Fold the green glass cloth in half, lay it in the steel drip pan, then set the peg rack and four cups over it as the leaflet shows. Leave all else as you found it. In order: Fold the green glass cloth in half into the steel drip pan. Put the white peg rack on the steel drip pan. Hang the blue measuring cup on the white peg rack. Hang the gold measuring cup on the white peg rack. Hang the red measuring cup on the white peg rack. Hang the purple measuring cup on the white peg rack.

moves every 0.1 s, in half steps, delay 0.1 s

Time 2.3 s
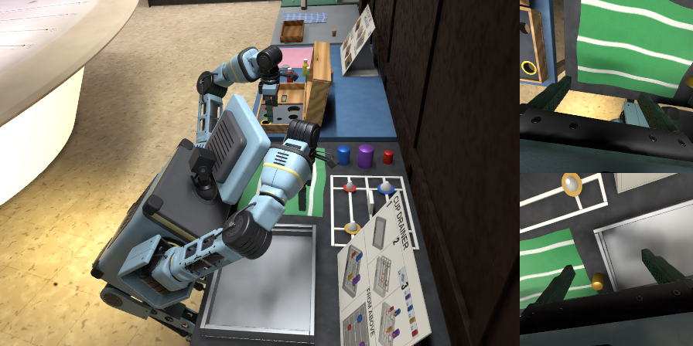C537 R519705485501600500483500402110e480687429 L501697596499600500482499402110e442679630

hold
R500496500 L500496500
R498490501e496490502 L498490501e498490501
R496480502e494478501 L497480499e496480502
R498470501e492470502 L497472499e496468502
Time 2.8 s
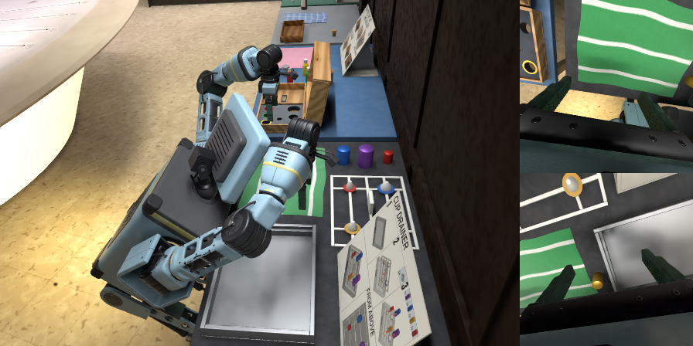C537 R519703485501600500483500402110e479684430 L500694596499600500482499402110e442677630

R499464498e493464504 L498464501e494460501
R500456500e491458505 L500456500e495454498
R500450500499500498500e489454510 L500450500499500498500e495450496
R500448500e488454511 L500448500e495450494
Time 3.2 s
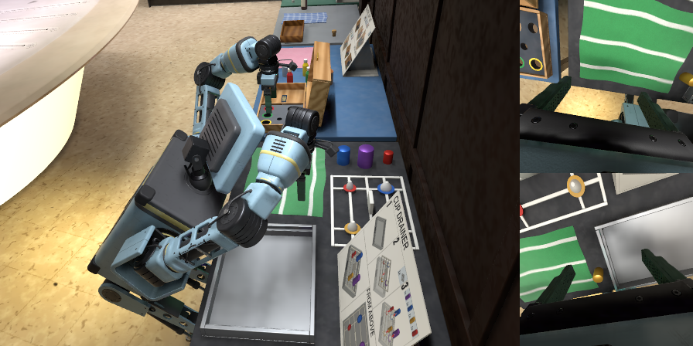C537 R519693485501600500483500402110e477675432 L500685596500600499482499402110e441667629

R500454500e490456507 L500454500e495454496
R500460500e492460506 L500460500e496456497
R500460500e492460506 L500460500e496458497
R500462500e494462505 L500462500e499460498
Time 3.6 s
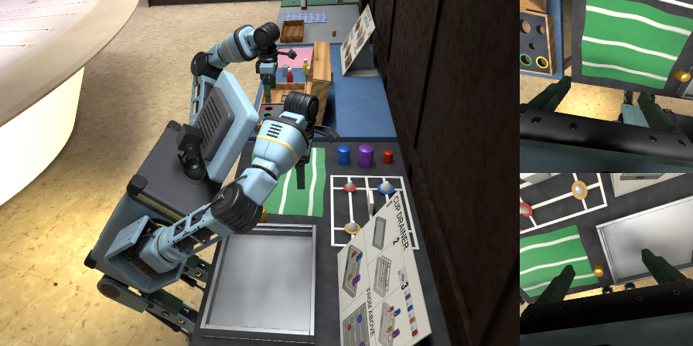C537 R519683485501600500482500402110e475666433 L500675596500600499482499402110e440657628

R500460500e494460505 L500462500e498458496
R500462500e493460504 L500462500e496458497
R500460500e492460506 L500460500e498458496
R500462500e492460506 L500460500e499460498
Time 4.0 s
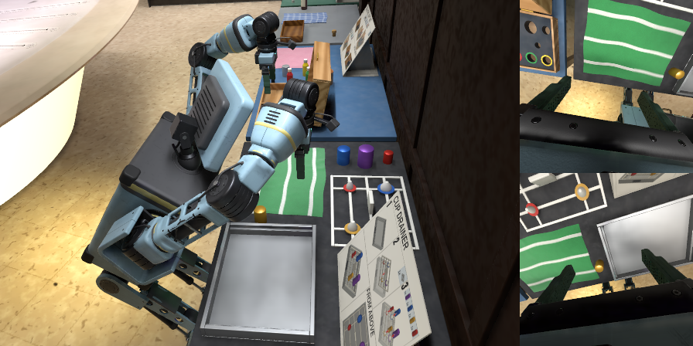C537 R519674485501600500483500402110e473657435 L500666596500600499482499402110e439647628

R500460500e492460506 L500458500e498458496
R500460500e494460505 L500460500e498458496
R500458500e493460508 L500460500e499458498
R500460500e494460505 L500462500e499460498
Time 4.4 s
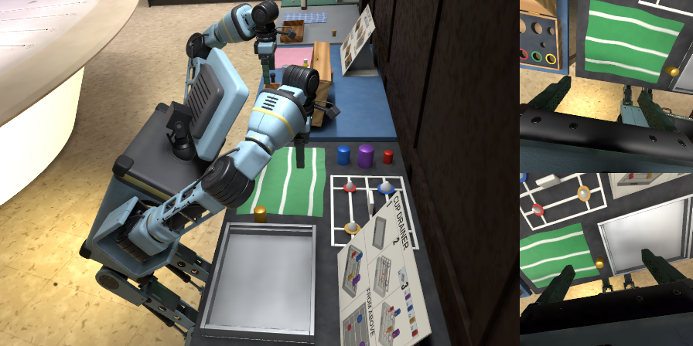C537 R519665485501600500482500402110e472648436 L500657596500600499482499402110e439638627

R500460500e494460505 L500460500e499460498
R500460500e492458506 L500458500e498458496
R500458500e493458508 L500458500e498458496
R500460500e494460505 L500460500e497458499
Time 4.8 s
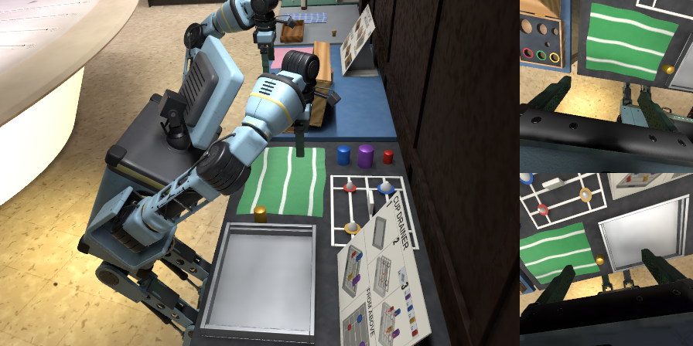C537 R519656485501600500482500402110e470639438 L500648596500600499482499402110e439629626

R500458500e492458506 L500458500e496456497
R502458499e493458508 L500458500e496456497
R500458500e495460507 L500460500e497456499
R500460500e494460505 L502460499e497454499
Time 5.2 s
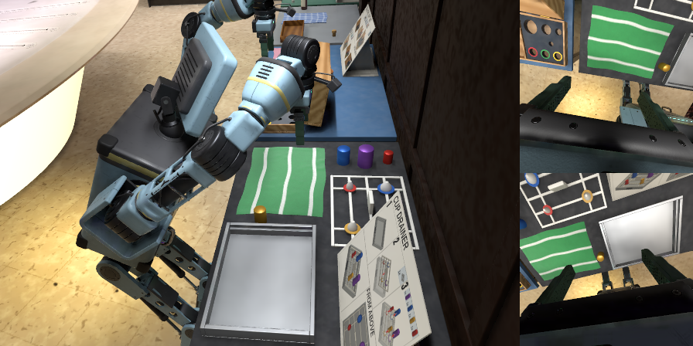C537 R519646485501600500482500402110e469630439 L500639596500600499482499402110e438619626

R501464502e494460505 L502462499e497454499
R503472501e495464503 L502470499e496456502
R502482499e496472500 L503480501e497466504
R504492498501500502500e498486501 L503492501501500502500e501482502
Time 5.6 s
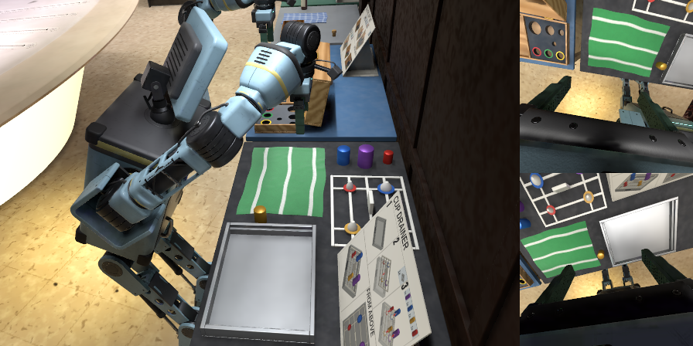C537 R519640485502600500483500402110e467622440 L500632596500600499482499402110e437610626

R504500498 L504500498e504496500
hold
R498498501
hold
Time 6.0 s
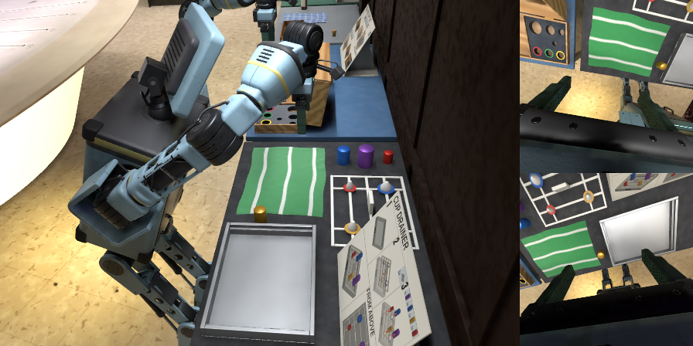C537 R520641485500600500483500402110e468622440 L501632596499600500482499402110e438609626

L498498501
hold
L499500503
R500498500 L497502508497498499500
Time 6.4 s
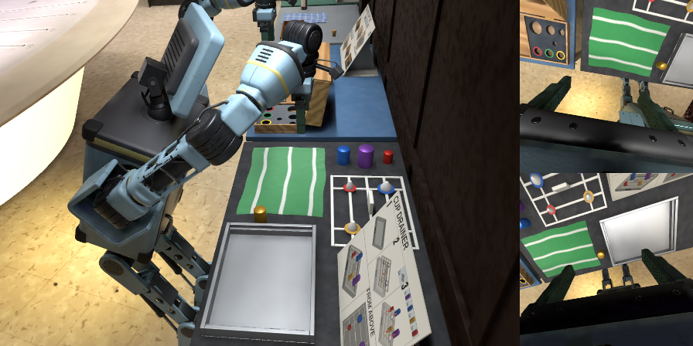C537 R519640485501600500483500402110e468622440 L501632596499600500482500402110e438610626

L495508516497494499500
L493512522497492499500
L492516527495492498500
L491522530493490499500
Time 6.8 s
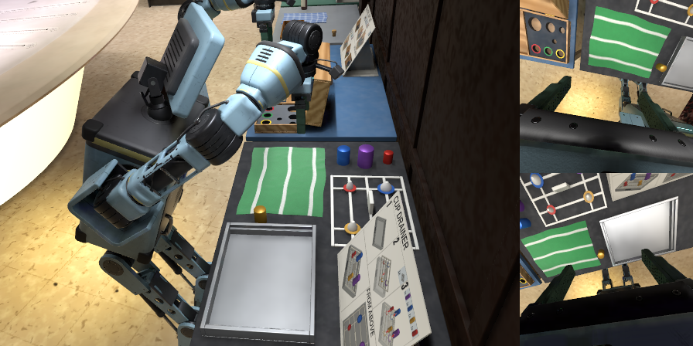C537 R519640485501600500483500402110e468622440 L499635600500600497487497401110e436613631

L490528532493488499500
L489534535491488500500
L488540533489488501500
L489548531489486501500
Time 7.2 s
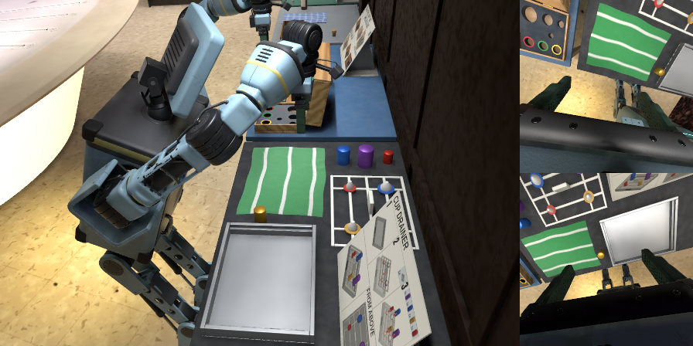C537 R519640485501600500483500402110e468622440 L497642608501599490496490401110e433623639

L491554525489488501500
L493560517488490502500e493566538
L496564509485490501500e498572535
L499566498485494501500
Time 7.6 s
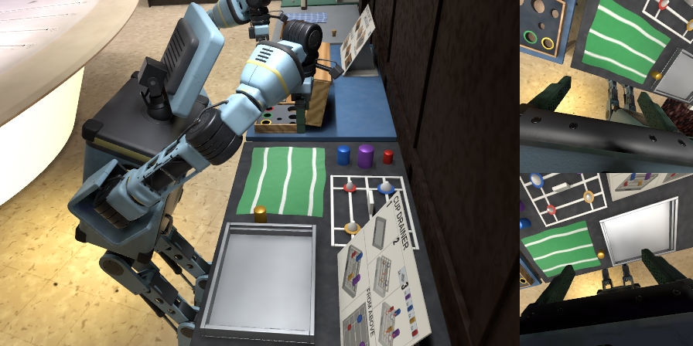C537 R519640485501600500483500402110e468622440 L495656611501598480505480402110e431638648

L503570485486496503500
L508572471488498502500
L513572460488502502500e540588513
L518574448487504505500e550588505
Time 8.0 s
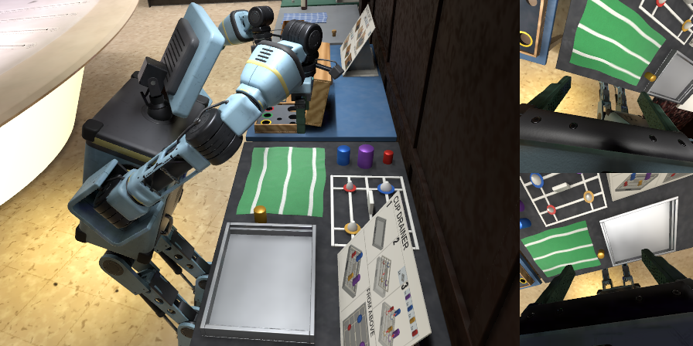C537 R519640485501600500483500402110e468622440 L497671605500595470506470405110e437657652

L522578439488506506500e558578495
L525576431492508506500e562572488
L522570425495510507500e563564483
L520562417497512506500e568552474
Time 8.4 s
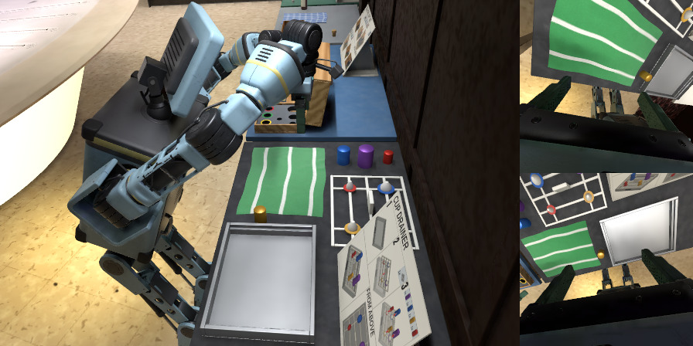C537 R519640485501600500483500402110e467621440 L502688590493593464503464407110e450673650

L515558411498514505500e571548467
L509548405501516502500e570534461
L501548402504520500500e572528456
L497538404506520499500e572518451
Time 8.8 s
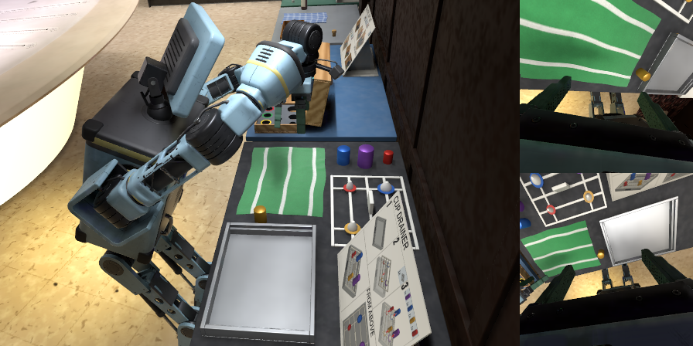C537 R519640485501600500483500402110e468621440 L504699569486593466491465407110e466682641

L492534407507520496500e567510451
L487530410506522495500e564502449
L482526417508522494500e560496446
L480524423511520492500e557490445
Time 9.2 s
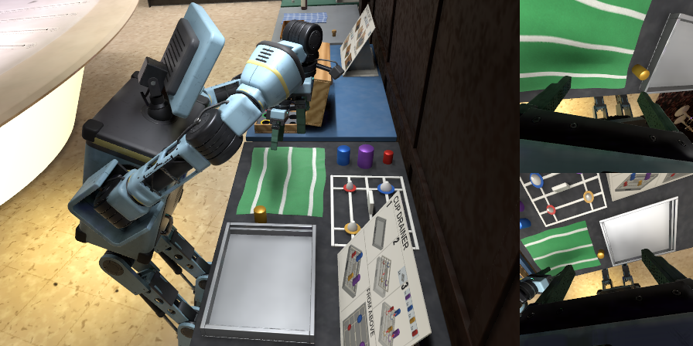C537 R519640485501600500483500402110e468622440 L501706550484596475475472407110e481683629

L477522431511518492500e552484444
L478520440511518492500e547480446
L478518448511518490500e539478450
L477516456512518489500e536476452
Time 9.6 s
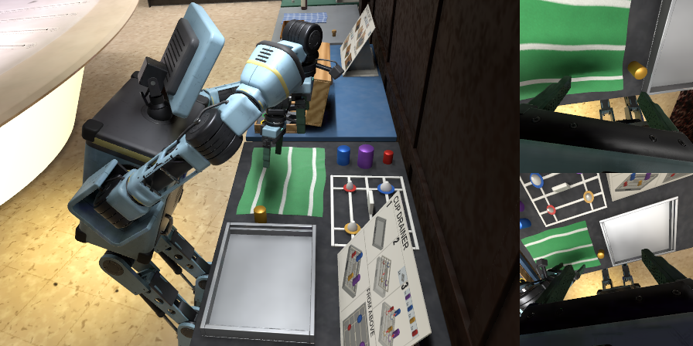C537 R519640485500600500483500402110e468622440 L496711536488598486460483410110e491679617

L479514464511516490500e529474456
L483516471509512491500e523478461
L485514476509512491500e520480465
L485512481509510491500e517480468
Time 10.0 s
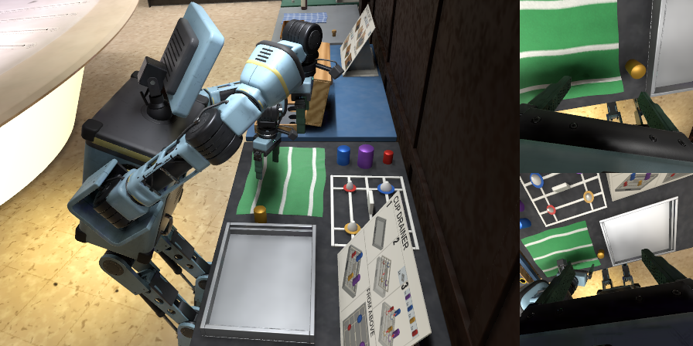C537 R519640485501600500483500402110e468622440 L491715529495600495450493414110e497673608

L488508486507508492500e513482477
L491506491504506495500e509486482
L495506494503504496500e506492486
L498504496503502496500e504494491
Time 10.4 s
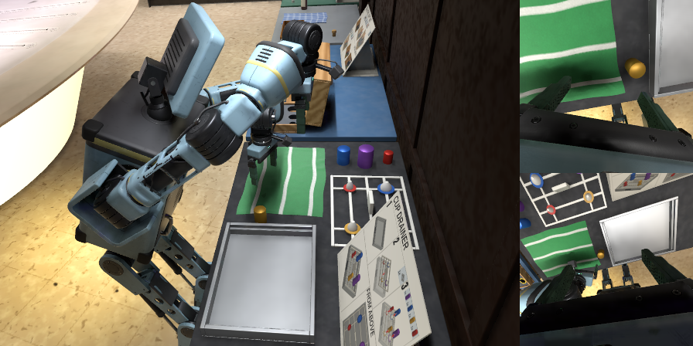C537 R519640485501600500483500402110e468622440 L489716527500600499445499416110e499670604

L499502498502502499500
hold
hold
R505524504500504500460e500500491 L498522501500500500460
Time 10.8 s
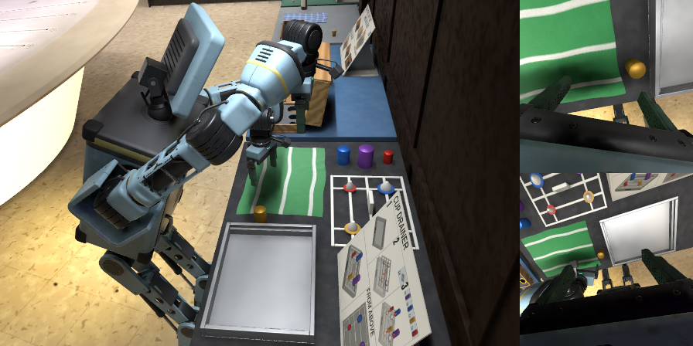C537 R519640485501600500483500402110e468622440 L489717527500600500445500417110e500670603

R510554506500508500460e504506482 L498542501500500500460
R516584510500510500460 L500546500498500501460
R522606511500514500460 L502538499500500500460
R523616513500516500465 L500522500500500500468
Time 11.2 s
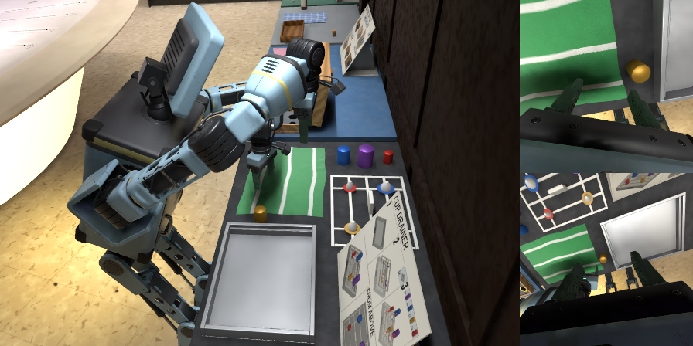C537 R523657487501600500475500403063e470627436 L489725527500600500445500417060e499675603

R521618514500516500500 L500508500
R521618514500516500500e522548491
R521618514500516500500e521548496
R522618516500516500500e523552506
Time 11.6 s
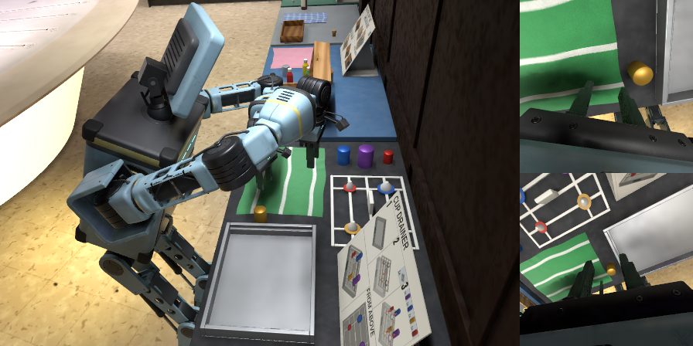C537 R528684490500600499463499407042e476638434 L489726527500600500445500417042e499676604

R522618516500516500500e523562506
R522618516502516499500
R521618514502516499500
R520602512500514500500
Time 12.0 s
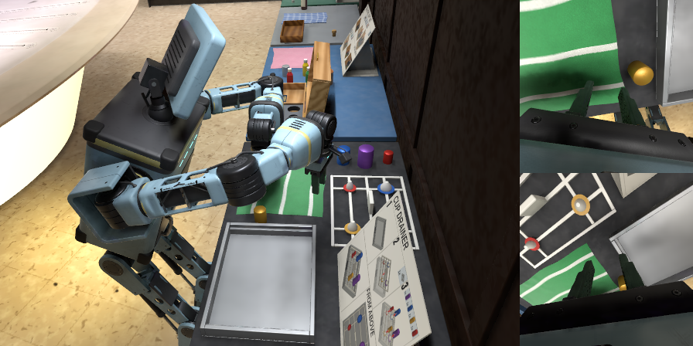C537 R533710494500600500452500413042e481652436 L489726527500600500445500417042e499676604

R516592510500512500500
R514570509500510500500
R509548504500506500500
R504522503
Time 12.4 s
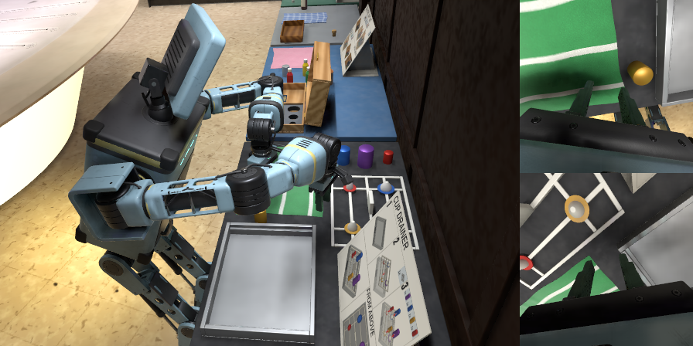C537 R536726495499600500445499416042e483661440 L489726527500600500445500417042e499676604

R501506502
hold
hold
R500500500500502500500 B500500501
B501501508
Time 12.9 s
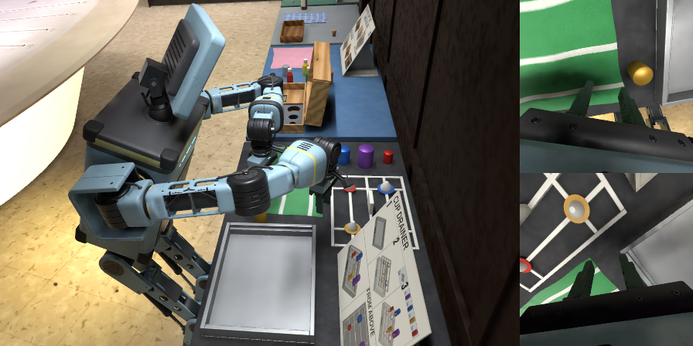C537 R536727496500600500445500417042e483662440 L489726527500600500445500417042e499676604

B503502522
B505503537
B507504550
B508505560
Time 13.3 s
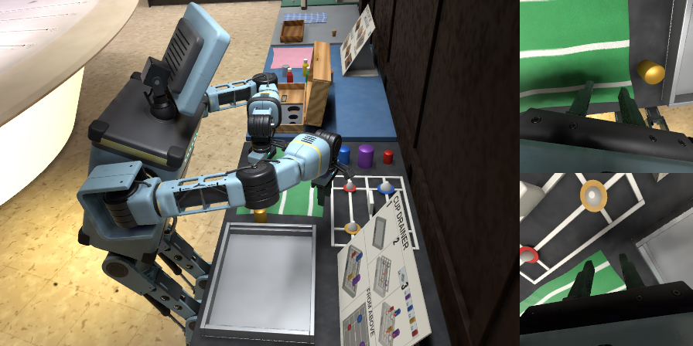C537 R539727511500600500453500412042e492662450 L489726537500600500454500411042e491676614

R500500500 B508506567
B509506570
B509506569
B508505563
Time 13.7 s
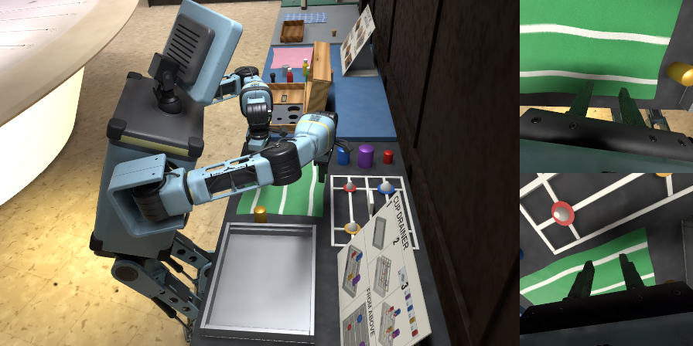C537 R540726542500600499473499404042e507662474 L486726558500600500473500404042e472676634

B507505555
B506504544
B504502530
B501501514
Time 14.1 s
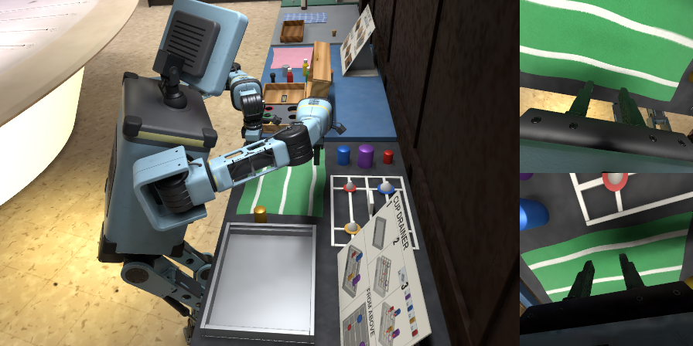C537 R537727563500600499487499401042e514662490 L482726571500600499487499401042e457676644

hold
hold
hold
hold
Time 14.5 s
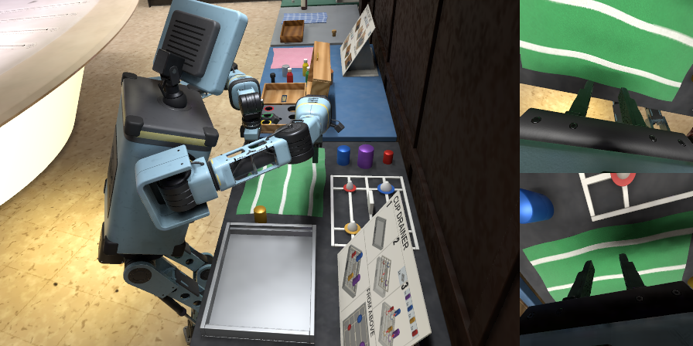C537 R537726563500600500487500401042e514662491 L481726571500600500487500401042e456676644

hold
hold
hold
R500522500 L500522500
R501552502 L502550499
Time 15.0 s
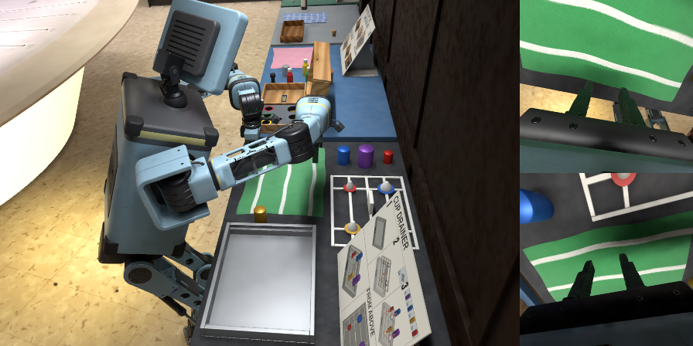C537 R537728564500600500487500401042e514663491 L481728571500600500487500401042e456677644

R501576502 L502574499
R501586502502500499500 L502586499
R501582502 L502582499
R498566501 L502566499
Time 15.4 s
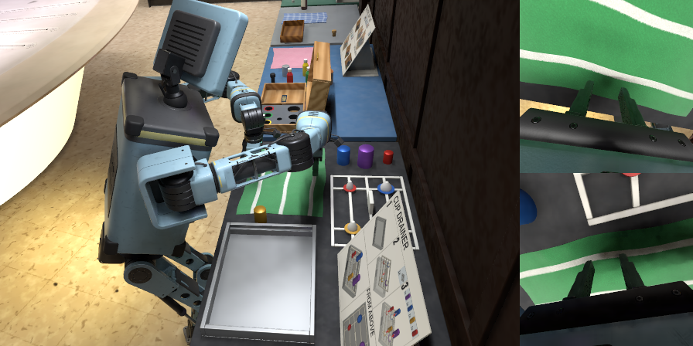C537 R537746564500600500487500401042e514673493 L481746571500600500487500401042e455687644

R498542501 L500540500502500499500
R500520500 L499518498
R500514500 L500508500
R500510500 L501508502
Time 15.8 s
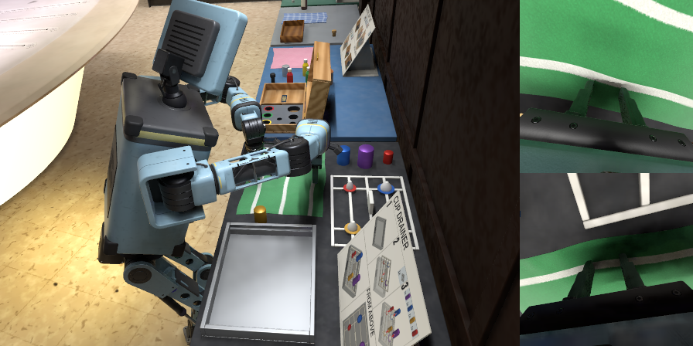C537 R537750564500600500487500401042e513676493 L481751570500600500487500401042e455690643

R500508500 L501508502
L503506501
R500506500
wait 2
R500506500500500500490 L503506501500500500490
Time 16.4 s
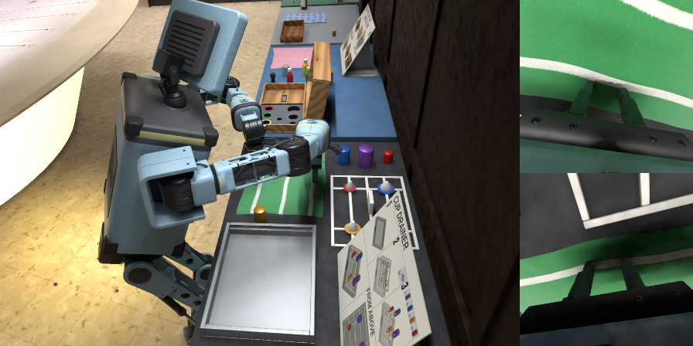C537 R537750564500600500487500401042e513675493 L481752570500600500487500401042e455691643

R500504500500500500490 L503504501500500500490
R500506500500500500490 L503504501500500500490
R502506499501500502490 L501504502500500500490
R502504499501500502490 L501504502500500500490
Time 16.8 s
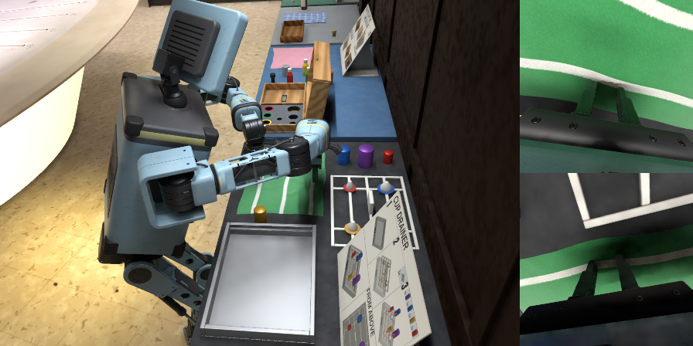C537 R537750564500600501487501401024e513675493 L481752570500600500487500401023e455691643

R500506500500500500490 L501504502500500500490
R500506500500500500490 L501506502500500500490
R500504500500500500493 L501506502500500500493
R500506500500500500493 L501504502500500500493
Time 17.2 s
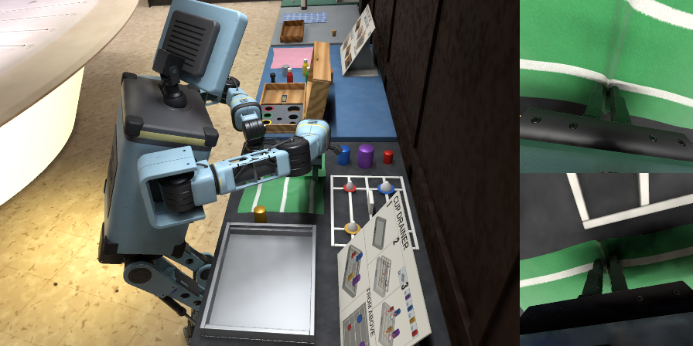C537 R537750564500600500487500401006e514675493 L481752570500600500487500401005e455691643

hold
R501506502500500500495 L500506500500500500495
R501504502
hold
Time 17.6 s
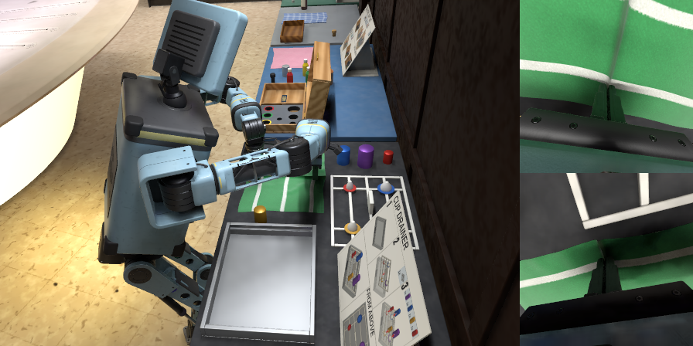C537 R537750564501600500487500401003e513675493 L482752570500600500487500401002e455691643

R500506500
L500504500
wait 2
R501480502 L500478500
R501452502 L500450500
R502418499 L500418500
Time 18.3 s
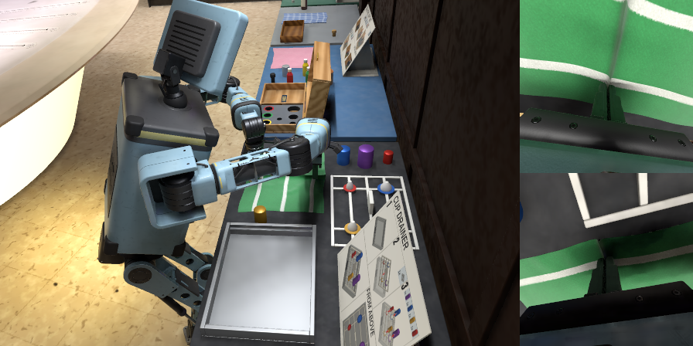C537 R537745564501600500487500401003e514673492 L482746570500600500487500401002e455688643

R499400498 L498402501
R502392499 L498394501
R500394500 L499394498e511436499
R500394500 L499394498e510432497
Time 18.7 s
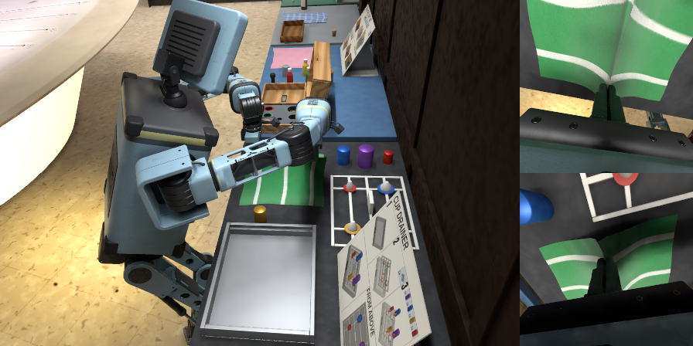C537 R537722564501600501487501401003e514660490 L482724570501600500487500401002e457676644

R502396499 L499394498
R503398492498502501500 L501396497500502500500
R507400483500506500500 L508398494500506500500e508430485
R515414456500514500500 L519412484501514502500e512424476
